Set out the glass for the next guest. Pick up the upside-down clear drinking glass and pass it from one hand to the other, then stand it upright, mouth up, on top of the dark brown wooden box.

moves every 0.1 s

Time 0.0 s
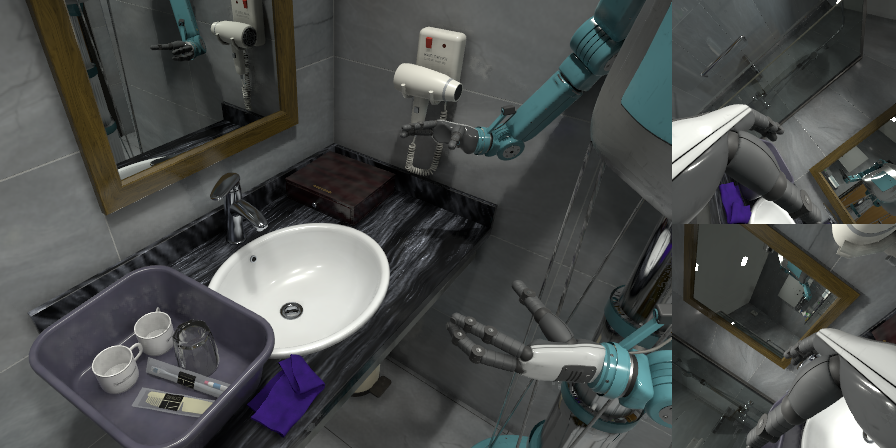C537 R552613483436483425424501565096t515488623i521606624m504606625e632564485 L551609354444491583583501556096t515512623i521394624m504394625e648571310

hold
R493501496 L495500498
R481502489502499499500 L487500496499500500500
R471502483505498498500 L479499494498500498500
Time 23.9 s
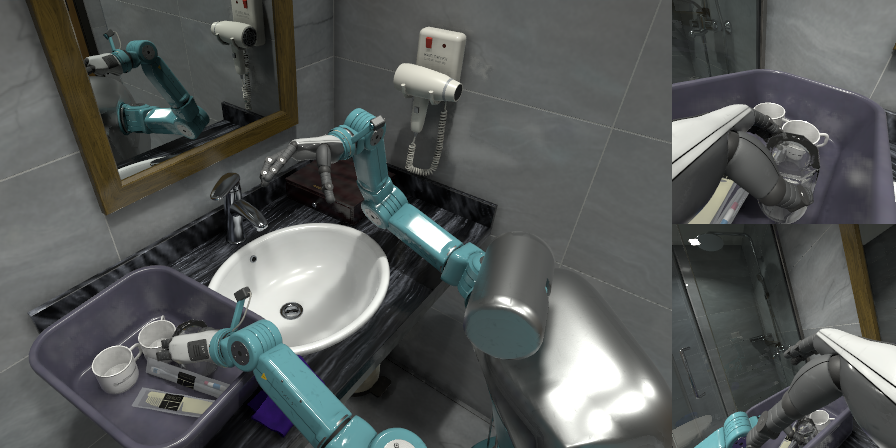C537 R485610427484539410406465502096t516488623i521606624m504606625e532667496 L431682401476568570594500533068t516495624i521412625m504412625e522670332

Lt500484500i500509500m500503500
Lt501469497i499517499m500508499
Lt502461493i499524498m500513498
hold
Lt502461492i499527497m500515498
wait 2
Lm501515498
L500499500
L501491500
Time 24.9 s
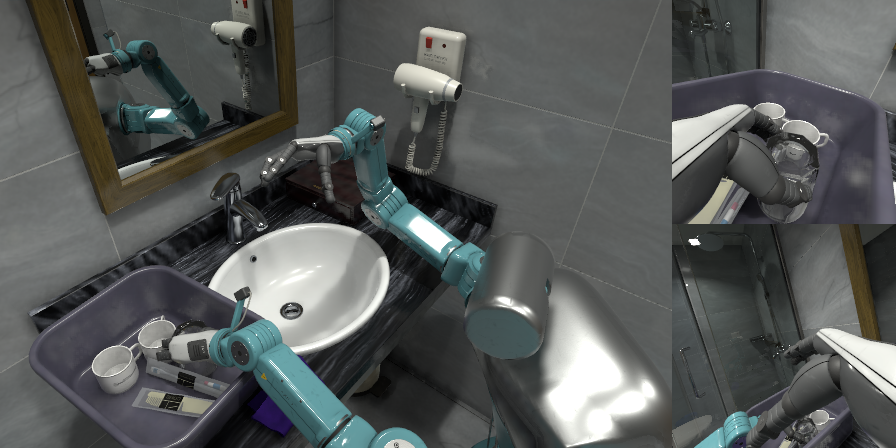C537 R485610427484539410406465502096t516488623i521606624m504606625e532667496 L431682401476568569594500533064t516492625i521413626m504412625e522670333

L502481500e504484503
L505468501e506474506
L508460501e508471508
L510454502e512470512
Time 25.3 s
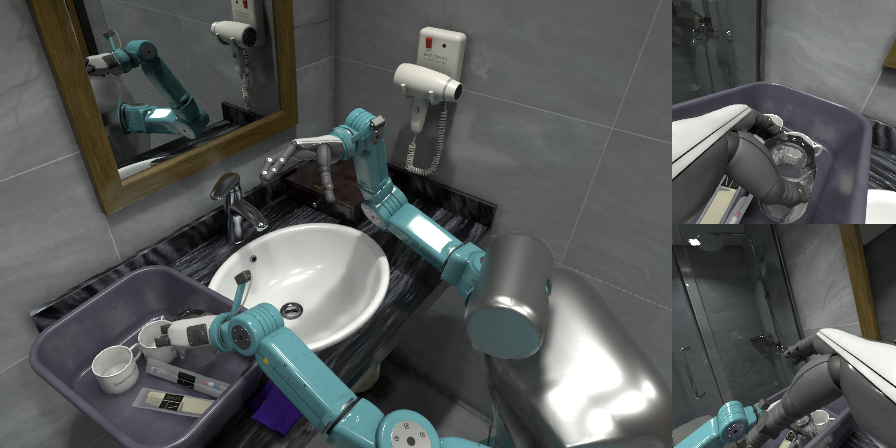C537 R485610427484539410406465502096t516488623i521606624m504606625e532667496 L433670401476568569594500533064t514492625i521414626m504412625e524661335

L512452502501500499500e513472516
L513459501506501497500e510479510
L510471499512502494500e505487501
L508479498515502493500
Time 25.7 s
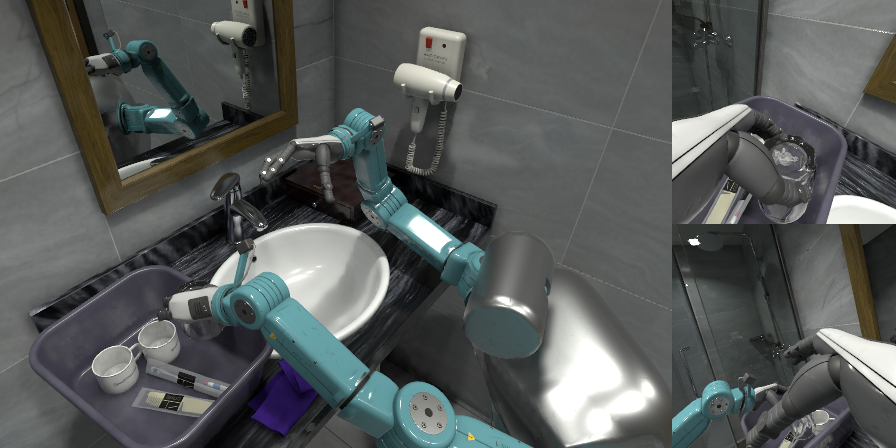C537 R485609427484539410406465502096t516488623i521606624m504606625e533666496 L437653402480562576595492531064t514492625i521414626m504412625e528652339

L505488499515502492500
L503492499516502491500
L505491500516502492500t505461491
L505491499516502492500e498500486
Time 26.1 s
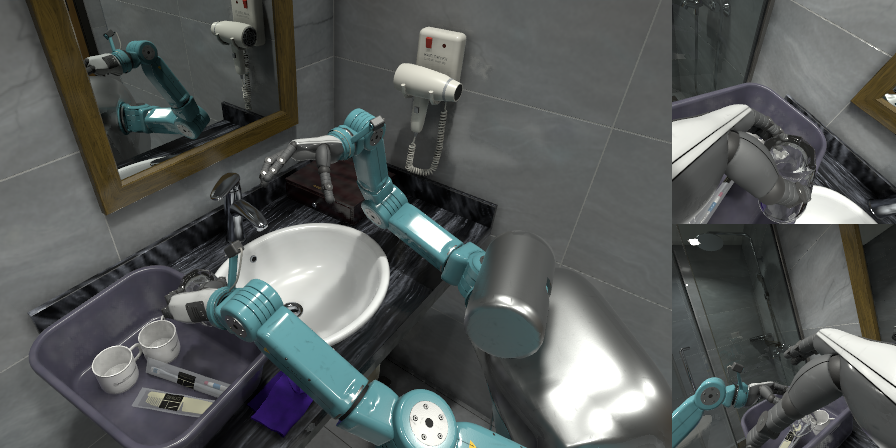C537 R485610427484539410406465502096t516488623i521606624m504606625e532667496 L440648402489545589593474525064t514492625i521414626m504412625e528652336

L504493499516502492500
L504493499516502492500
R501500500 L506492500516503492500
L506493500515503492500
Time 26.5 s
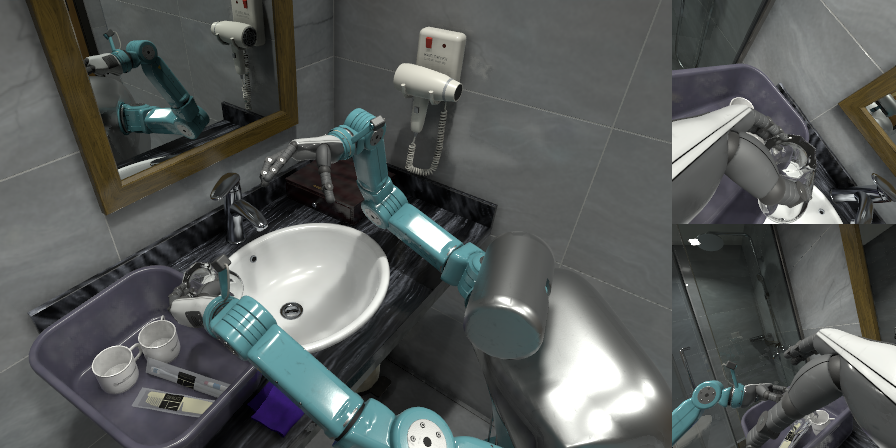C537 R485610427484539410406465502096t516488623i521606624m504606625e532667496 L442644402497523597590458513063t515491625i521414626m504412625e526654330

L506493500515502492500
L506494500516502491500
L507494500516502491500
L507494501516502492500
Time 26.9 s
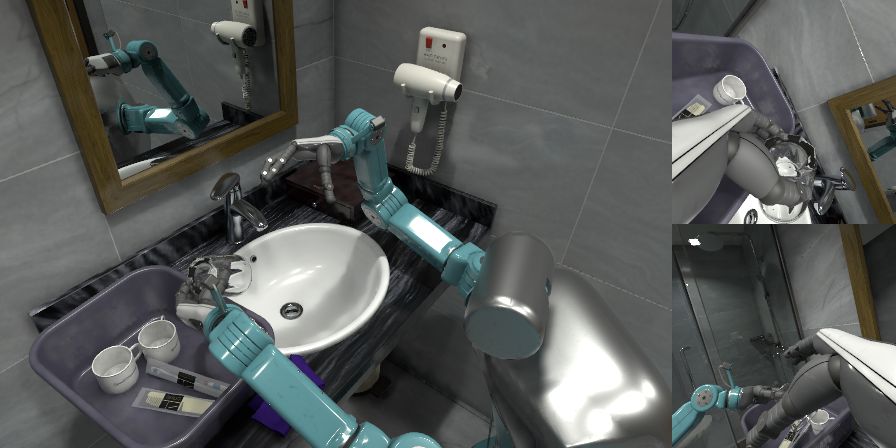C537 R485610427484539410406465502096t516488623i521606624m504606625e532667496 L445640403501501600583445499063t516491625i521414626m504412625e524659324

L507494501516502492500
L507494501516503492500
L507494501516503492500
L508495502516502492500
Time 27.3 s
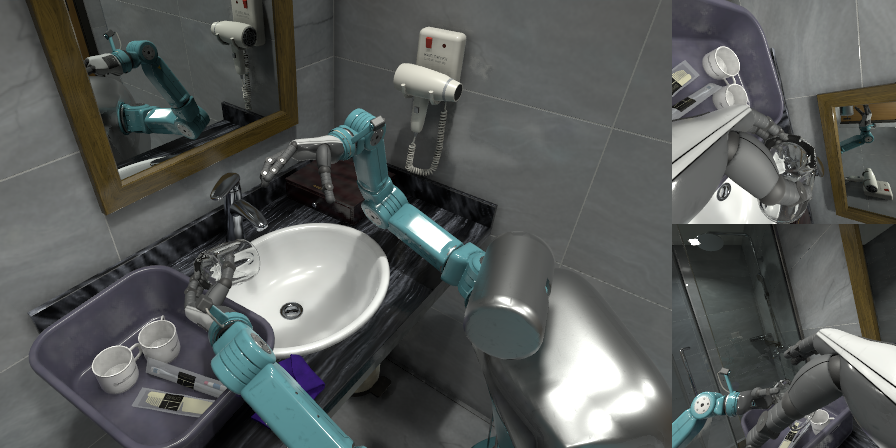C537 R485610427484539410406465502096t516488623i521606624m504606625e532667496 L448637403503477597575437482063t516491625i521414626m504412625e522665319

L509495502516502492500
L509495502515502492500e499513490
L508495502515502492500e499513492
L509495503516503492500e499515494
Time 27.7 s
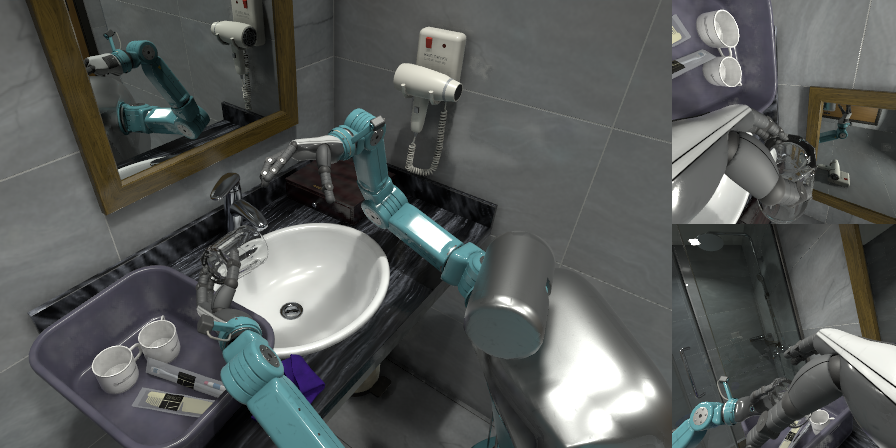C537 R485610427484539410406465502096t516488623i521606624m504606625e532667496 L451634403502457590568434468063t516491625i521414626m504412625e522671314

L509496502516503491500
L510495502516502492500
L510495503516502492500
L510496504516502492500
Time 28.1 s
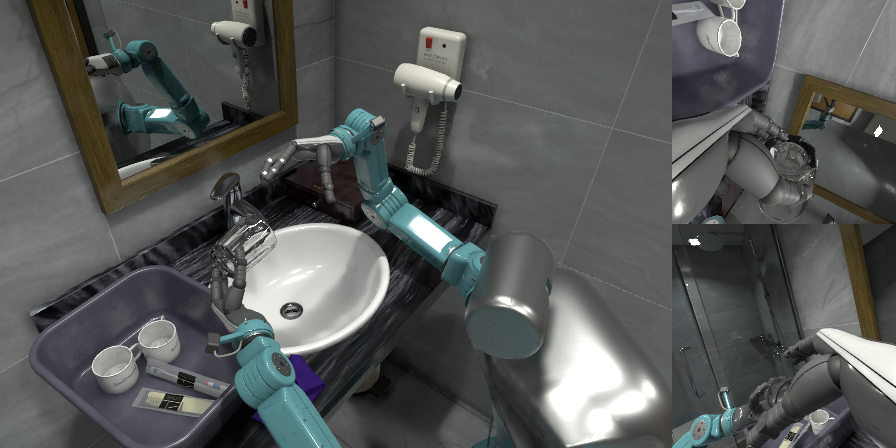C537 R485610427484539410406465502096t516488623i521606624m504606625e532667496 L456631404497435576556436448063t516491625i521414626m504412625e521678312

L510496504516502492500t502462492
L511496503516503492500
L511497503515503492500
L511497504515502492500
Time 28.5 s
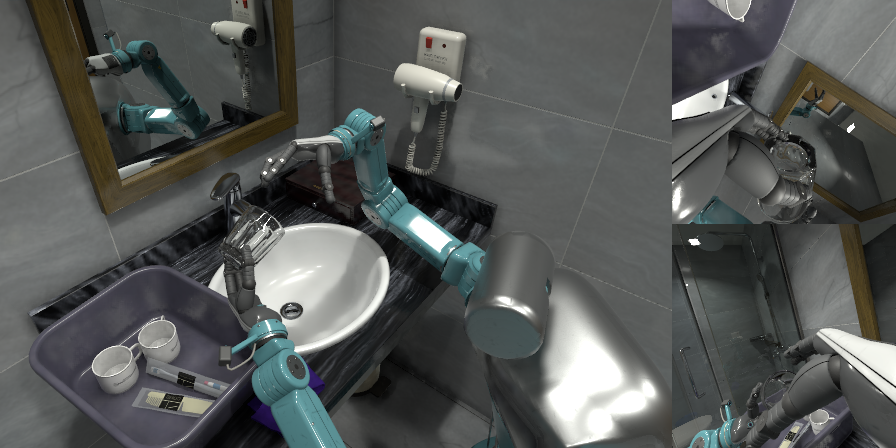C537 R485610427484539410406465502096t516488623i521606624m504606625e532667496 L460629405490420559547444432063t516491625i521414626m504412625e521685312

L511497504516502492500
L511497504516502491500
L511497504516502491500
L512496505516502492500
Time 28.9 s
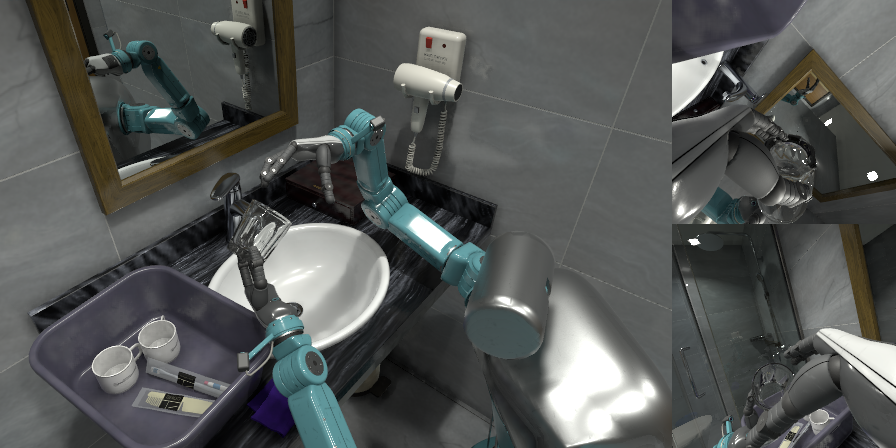C537 R485610427484539410406465502096t516488623i521606624m504606625e532667496 L464628405480410539538456419063t516491625i521414626m504412625e521690313

L512497505515503492500
L512497504515502492500
L512497504516502492500
L512498505515502493500
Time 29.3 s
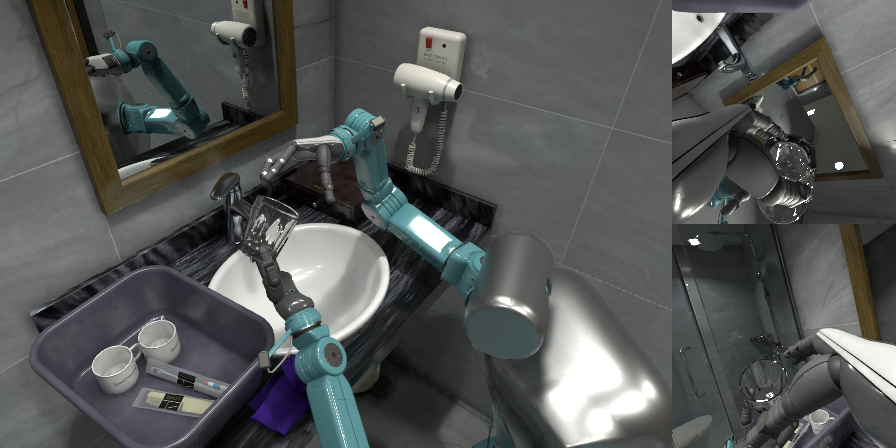C537 R485610427484539410406465502096t516488623i521606624m504606625e532667496 L469626406469407518531472409063t516491625i521414626m504412625e522696319

L512498504514502493500
L513497504513502493500
L514498504511502494500e501504510
L515498504508501496500e499497503
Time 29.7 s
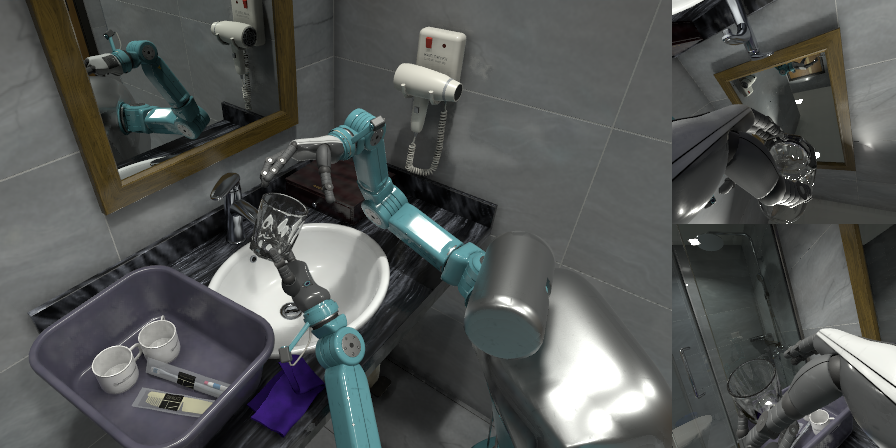C537 R485610427484539410406465502096t516488623i521606624m504606625e532667496 L474626407459409501526487404063t516491625i521414626m504412625e523700325

L515498503506500498500e498493500
L510498502504500499500e499494499
Le500498499
hold
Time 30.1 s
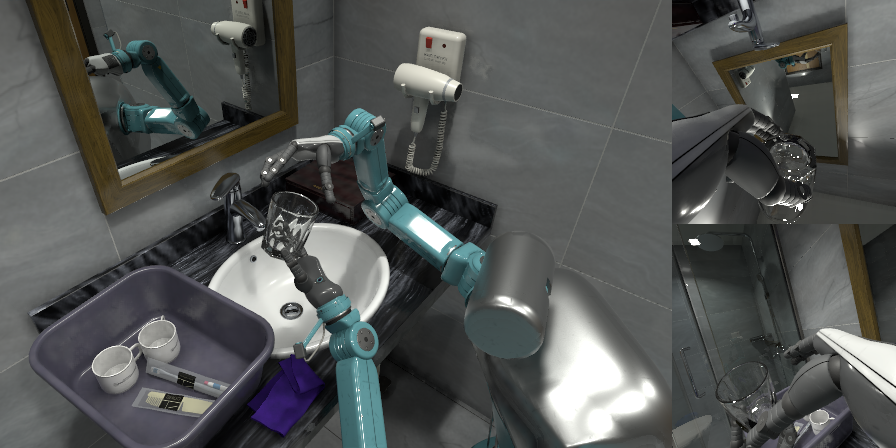C537 R485610427484539410406465502096t516488623i521606624m504606625e532667496 L478626408457410496525492404063t516491625i521414626m504412625e522698325

hold
R499502492500501499500
R498504483500501498500
R496507476500501497500
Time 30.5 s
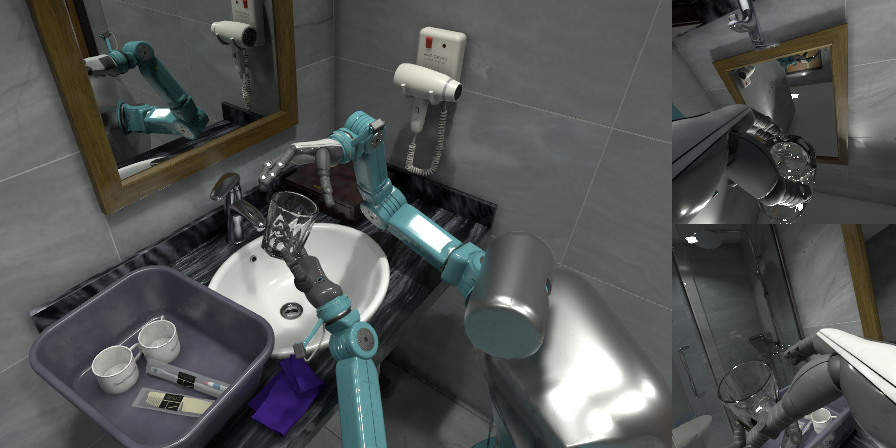C537 R484611425483540410406466502096t516488623i521606624m504606625e531666495 L478626408457410496525492404063t516491625i521414626m504412625e522698325

R496509475501502496500 L500500500
R496509476
R497508479
R497507483
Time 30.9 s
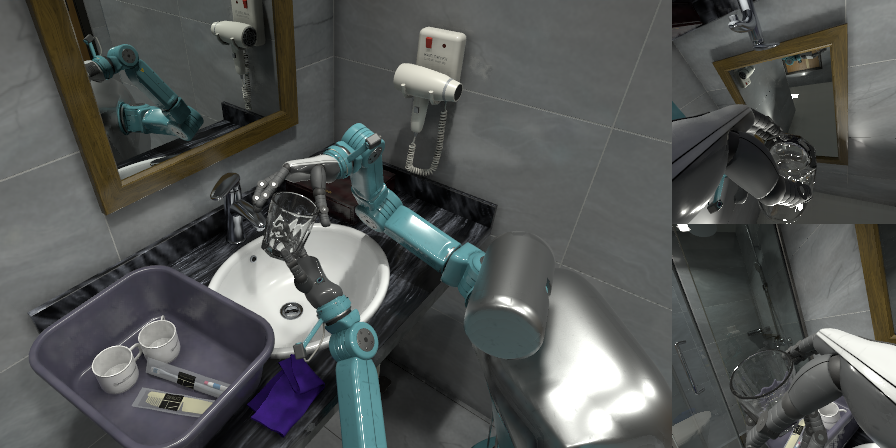C537 R482615413483541410405470504096t516488623i521606624m504606625e528666491 L478626408457410496525492404063t516491625i521414626m504412625e522699325

R498505487
R499503493
hold
hold
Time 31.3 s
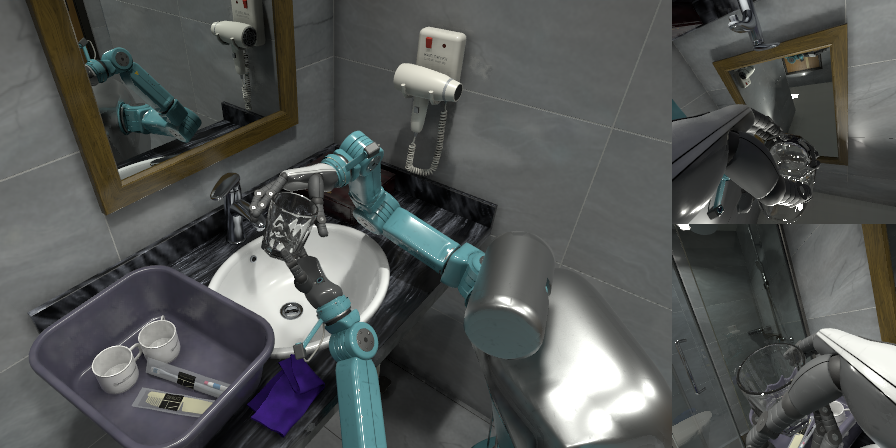C537 R481616410483541410405470504096t516488623i521606624m504606625e527666489 L478626408457410496525492404063t516491625i521414626m504412625e522699325

hold
Rt500506502i500498501m500497500
Rt500511502i500492501m500492500
Rt500514501i500489501m500488500
Ri500487500m500488500
Rt499496500i500489500m500488500
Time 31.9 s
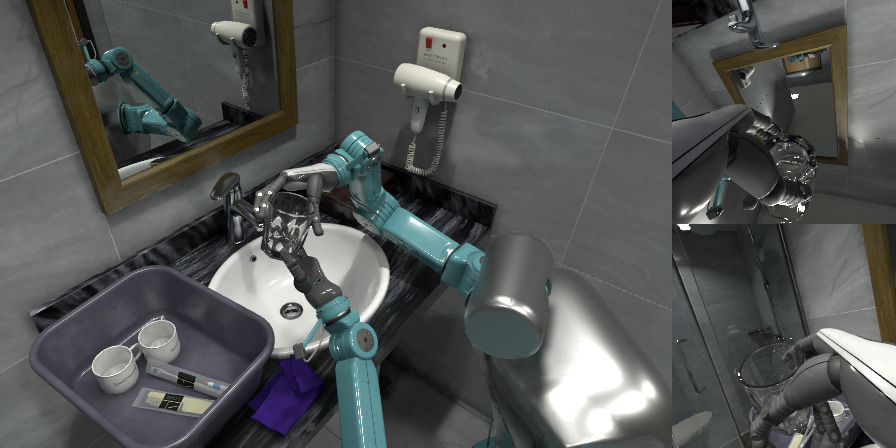C537 R482616410483541410405470504082t516498625i521595625m504595625e527666489 L478626408457410496525492404063t516491625i521414626m504412625e522699325

R500500500i500499500m500493500
Rt500506501i500494501m500498500
Rt501527503i499486501m500495500
Rt501540500i499477499m500490499
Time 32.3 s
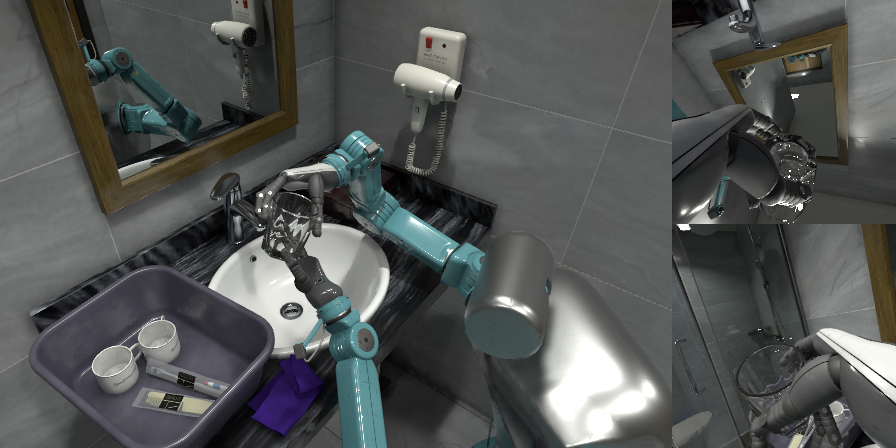C537 R481616410483541410405470504073t515501626i521589626m504591625e527666489 L478626408457410496525492404063t516491625i521414626m504412625e522699325

Ri499477499m500489499
Rt501531497i499474497m500486498
hold
Rt501529498
Ri500476498
hold
Lt501471495i499519498m501511499
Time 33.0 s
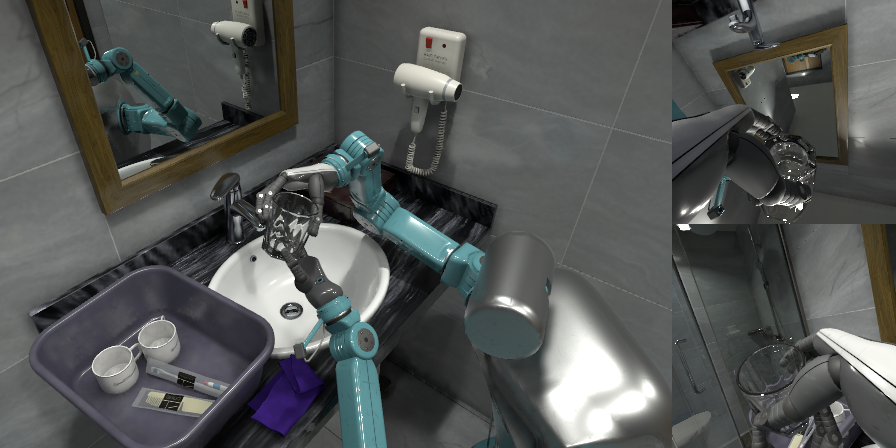C537 R481616410483541410405470504069t515504626i521588626m504589625e527666489 L478626408457410496526492404064t515492625i521414626m504412625e522699325

Lt500490500i500507500m500504500
Lt500501500i500499500m500499500
hold
Lt501501500i500498500m500498500
Lt501501500i500498500m500498500
L500500500t500505500i500494500m500494500
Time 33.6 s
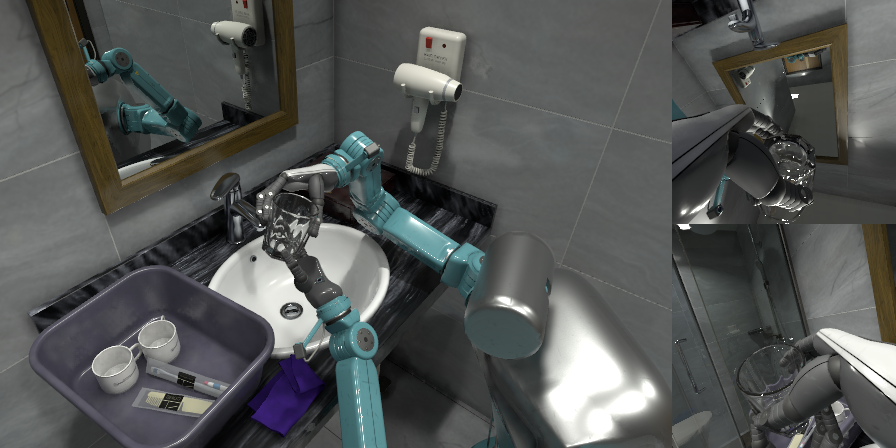C537 R481617410483541410405470504069t515504626i521588626m504589625e527666489 L478626408457410496525492404069t516495624i522411626m504409625e522698325

Lt500511500i500489500m500489500
Lt500511500i500488500m500489500
Lt500507500i500494500m500494500
Li499500500m500499500
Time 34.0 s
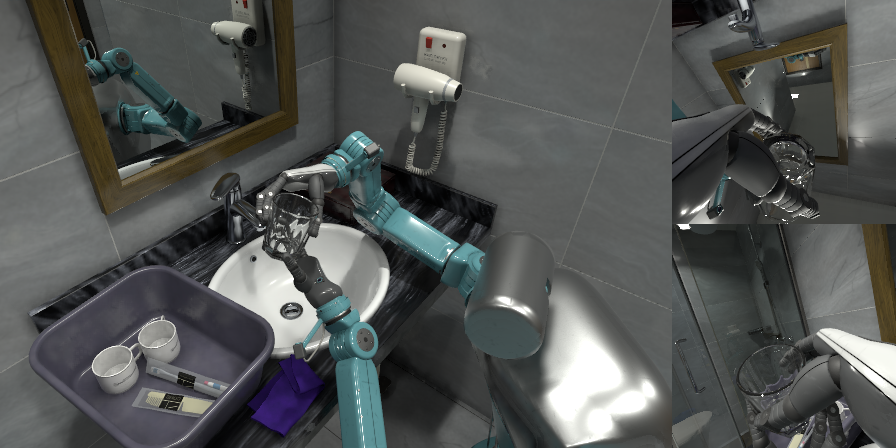C537 R481617410483541410405470504069t515504626i521588626m504589625e527666489 L478626408457410496525492404093t516506624i522399626m504398625e522699325

Lm500503500
Lt500499500
hold
hold
R500487504 L508502501t500504499i500496499m500496500
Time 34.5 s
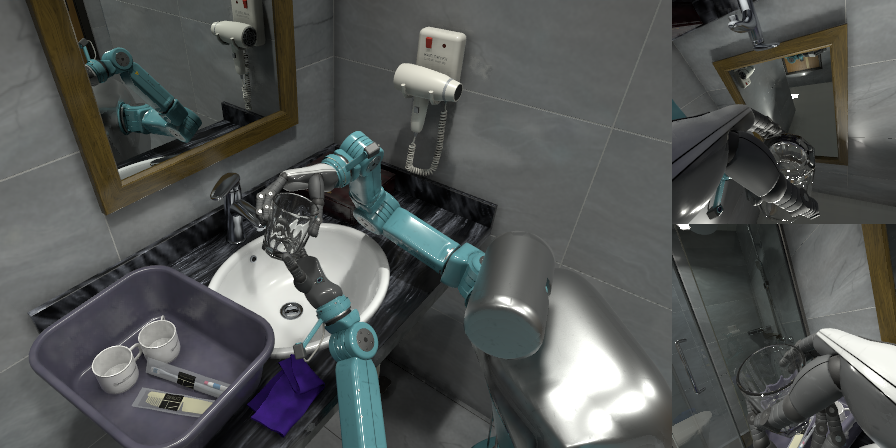C537 R481616410483541410405470504069t515504626i521588626m504589625e527666489 L478626408457410496525492404090t516506625i521401626m504401625e522699325

R498475510 L515505501t500507498i500493498m500493500
R495475523 L520507500
R490482536 L522508501
R486492546499503500500 L521508502
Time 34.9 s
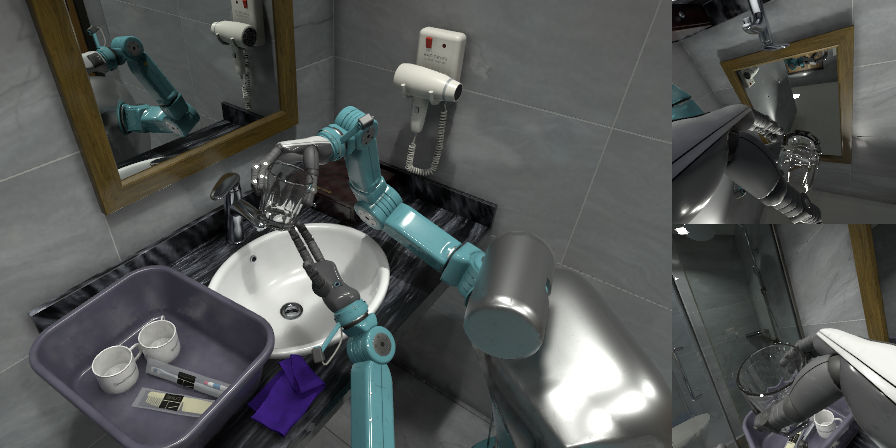C537 R478607422483541410405470504069t515504626i521588626m504589625e527662489 L487629408457410496525492404096t515512623i521394624m504394625e523701324

R487501548499506499500e513505518 L519506501500500500500e500502497
R489508548499510498500e517508522 L516505500
R491510546498513498500e518509522 L513504501
R493510541498516498500 L508502500
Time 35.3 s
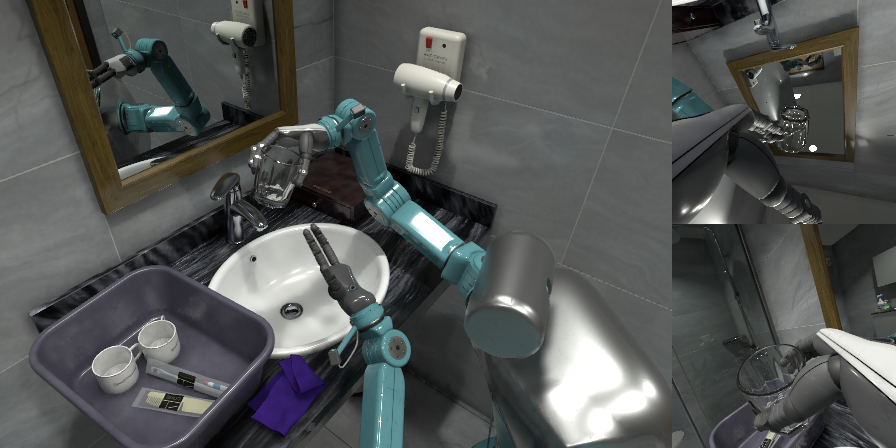C537 R473610442470539413406473520069t515504626i521588626m504589625e534665497 L494631408457410496525492404096t515512623i521394624m504394625e523702323

R494510537499517497500
R495510535499517496500
R496510534498517497500
R497510534498518497500
